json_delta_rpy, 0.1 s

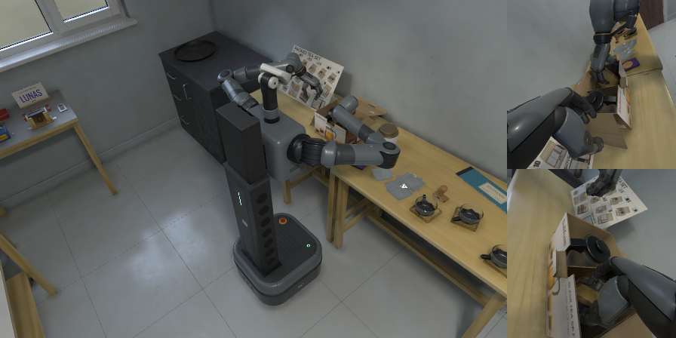R 516 0 861, 3 -13 -99, 66 75 -8, 44, tips 17 17 124, 26 77 125, 6 77 125, -13 40 67. L 488 232 954, -1 0 -100, -60 80 1, 36, tips 16 -20 124, 26 -73 125, 6 -73 125, -13 -40 66. Base. Camera -653 -1007 2055, 36 63 -69, 80 -58 -11

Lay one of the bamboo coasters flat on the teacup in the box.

{"right": {"position": {"x": 0.9, "y": 2.5, "z": 0.8}, "rotation": {"roll": 0.6, "pitch": -1.4, "yaw": 2.1}, "grip": 0.41, "middle": {"middle_x": 0.0, "middle_y": 2.2, "middle_z": 0.0}}}
